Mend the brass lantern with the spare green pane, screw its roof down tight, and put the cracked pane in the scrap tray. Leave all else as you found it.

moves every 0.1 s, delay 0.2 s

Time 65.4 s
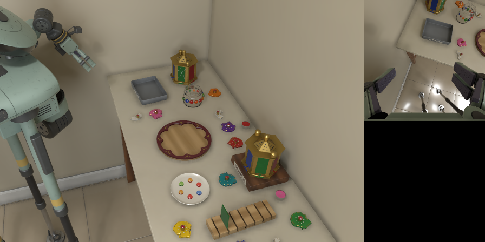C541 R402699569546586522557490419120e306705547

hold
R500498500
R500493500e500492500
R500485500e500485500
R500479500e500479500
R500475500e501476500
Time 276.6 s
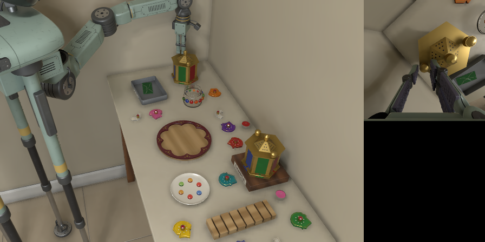C541 R505715629500600500489500401027e422666595

R499500501500447500500
R500500500500449500483
R500500500500469500500
R500500500500489500500
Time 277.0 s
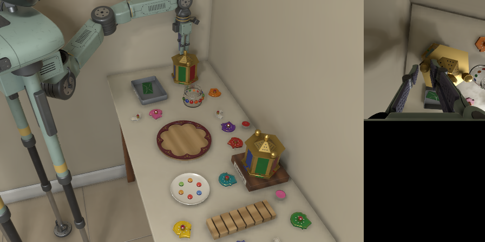C541 R504715630500600500564500423027e422664595

hold
hold
hold
hold
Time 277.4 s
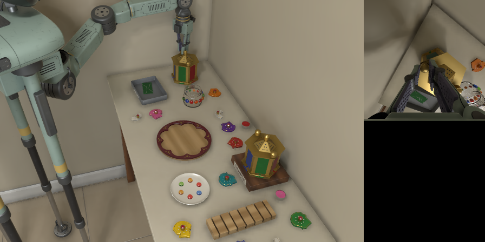C541 R504715630500600500577500436020e422664595

hold
R500500500500504501500
R500500500500523500500
R500500500500543500500
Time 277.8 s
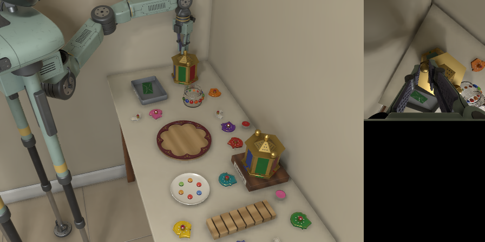C541 R504715630500600500577500436019e422664595

R500500500500552500500
R500500500500555500500
R500500500500555500500
R500500500500554500500
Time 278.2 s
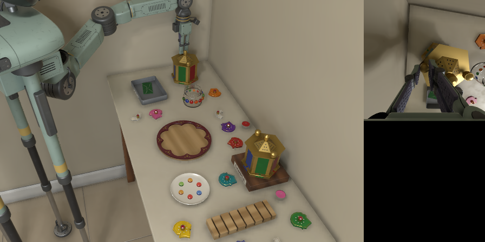C541 R504715630500600500524500403019e422665595

R500500500500554500500
R500500500500555500500
R500500500500555500500
R500500500500554500500
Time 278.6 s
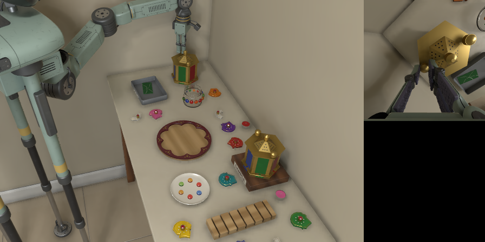C541 R505715630500600500446500416019e422667596

R500500500500554500500
R500500499499554500500
R500500499499554500500
R500500499500556500500
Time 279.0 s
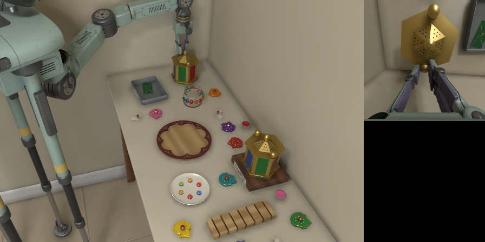C541 R505715630500600500402500480019e422668596

R500500499500556500500
R500500500500551501500
R500500500500533500500
R500500500500513500500
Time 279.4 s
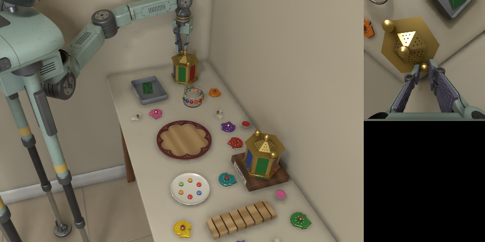C541 R504715629500600500418500557020e422669596

hold
hold
R501500500500501500514
hold
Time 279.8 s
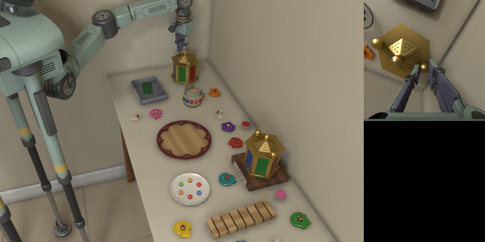C541 R504715629499600500430500572019e422669596

hold
hold
hold
hold
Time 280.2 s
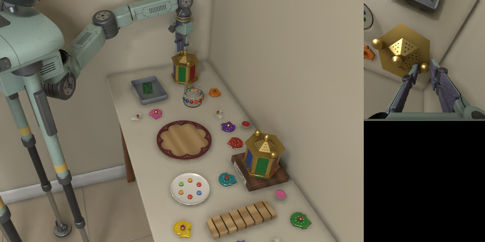C541 R505715629499600500431500572034e423669596

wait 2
R500494500
R500487499500500500503
R500475497502500500500
R500467493504501500514
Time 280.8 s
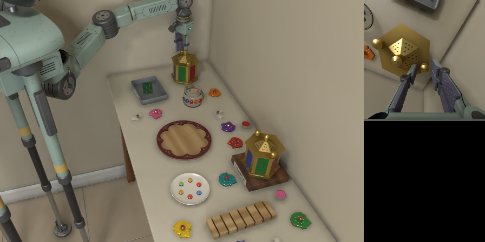C541 R505714629499600500431500572034e423668595

R502468482510503500500
R503475472516504500523
R504486465518504501500
R503495465519504502521
